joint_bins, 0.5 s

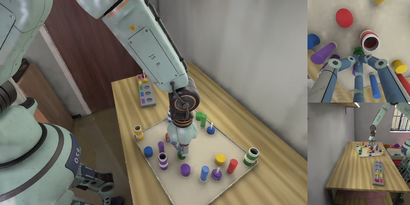R joints 14 42 106 3 27 23, 464 -120 57, 0 0 -100, 77 -64 0, 2, tips 0 -8 147, 7 4 147, -8 5 147. Torso joints 310. Base. Camera 328 -394 551, 16 74 -66, 95 -30 -11

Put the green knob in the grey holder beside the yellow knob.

123 95 133 125 156 136 0 128 128 128 127 128 128 129 127 128 128 128 128 128
